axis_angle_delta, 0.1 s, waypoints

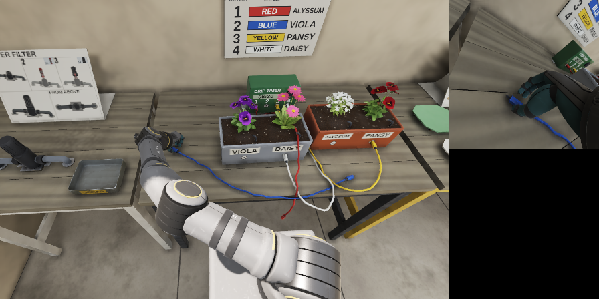R 549 333 865, 9 9 -99, 79 -61 1, 24, tips 12 21 105, 20 58 105, 5 58 105. Base. Head -3 53. Camera 14 157 1558, 60 -3 -80, -5 -100 0

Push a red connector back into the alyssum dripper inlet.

position: 0.0 -1.0 3.8; rotation: 0.22 0.61 -0.76 0.1; gripper: 2.5; thumb: 0.0 0.0 0.0; index: 0.1 -0.1 0.0; middle: 0.0 0.0 0.0
head: -0.5 -0.4
